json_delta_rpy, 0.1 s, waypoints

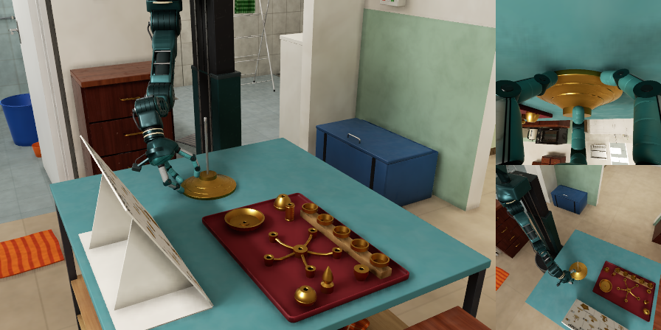R 292 556 28, -49 24 -84, -74 -62 26, 62, tips 0 -40 153, 36 21 153, -32 18 152. Base. Camera 854 1822 677, -48 -78 -40, -85 53 -1

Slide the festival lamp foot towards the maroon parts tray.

{"arm": {"position": {"x": -54.3, "y": 21.6, "z": -7.4}, "rotation": {"roll": -0.3, "pitch": 0.1, "yaw": 0.4}, "grip": 0.32, "thumb": {"thumb_x": 0.0, "thumb_y": 10.0, "thumb_z": -2.1}, "index": {"index_x": -21.2, "index_y": -12.1, "index_z": -6.1}, "middle": {"middle_x": -15.7, "middle_y": 8.8, "middle_z": 2.0}}, "base": {"forward": 0.1, "left": 0.0, "turn_left": -0.1}}
